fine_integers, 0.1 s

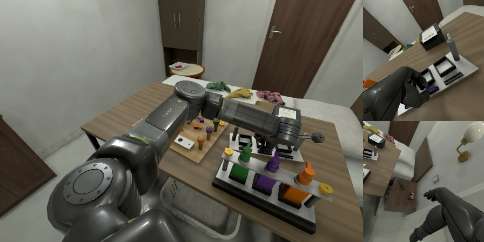R 365 -336 1190, 0 0 -100, 100 0 0, 96, tips 15 -12 123, 21 106 124, 4 106 125, -13 107 122, -28 104 102. L 596 219 897, 5 1 -100, -77 -63 -4, 13, tips 15 -33 125, 23 -61 125, 7 -60 125, -10 -40 64, -21 -39 59. Base. Head 54 37. Camera 62 69 1398, 44 65 -62, 81 -59 -3
36495,-33552,119020,-22190,-22181,2,9600,1496,-1206,12306,2111,10565,12424,395,10633,12532,-1254,10669,12163,-2815,10436,10223,59558,21907,89661,-28147,13307,-623,1262,1479,-3300,12452,2337,-6094,12507,651,-6031,12492,-1007,-4045,6442,-2148,-3888,5889,0,0,0,9423,6475

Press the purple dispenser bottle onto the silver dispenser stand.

36490,-33553,119023,-22190,-22182,-1,9600,1492,-1200,12307,2112,10562,12425,393,10631,12533,-1256,10665,12164,-2816,10434,10224,59332,22573,92866,-27895,13940,-600,2564,1479,-2450,12452,2337,-6893,12507,651,-6931,12492,-1007,-4047,6617,-2147,-3919,5863,-17,-2,0,9418,6475
